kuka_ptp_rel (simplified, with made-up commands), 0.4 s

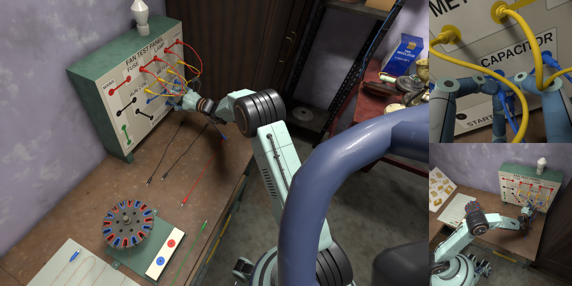R joints 42 47 86 134 57 -7, 649 -406 194, 99 -8 -10, -13 -63 -77, 6, tips 0 -10 130, 11 3 133, -11 3 133. Torso joints 265. Base. Camera 140 236 852, 26 -58 -77, -88 -46 5

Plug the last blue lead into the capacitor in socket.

PTP_REL {A1 -0.30, A2 1.28, A3 -1.90, A4 -0.03, A5 0.92, A6 0.46}
GRIP(0.0)
